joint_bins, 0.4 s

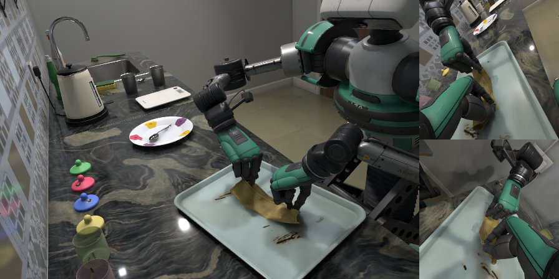R joints 90 37 -75 100 107 -71 -44, 465 -7 45, 0 1 -100, -21 98 1, 0, tips 14 38 125, 16 52 126, 6 44 68, -10 42 60, -21 40 54. L joints 63 62 -53 131 78 -65 1, 420 99 18, 0 -1 -100, -49 87 -1, 0, tips 15 -39 124, 17 -53 126, 6 -44 69, -10 -40 61, -21 -39 55. Torso joints 180. Camera 771 584 521, -30 -83 -47, -91 40 -13

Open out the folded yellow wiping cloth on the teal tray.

131 115 137 104 149 104 101 0 128 128 128 128 128 128 128 128 128 128 128 128 128 128 128 138 128 143 120 167 120 99 0 128 128 128 128 128 128 128 128 124 128 127 126 127 127 125 128
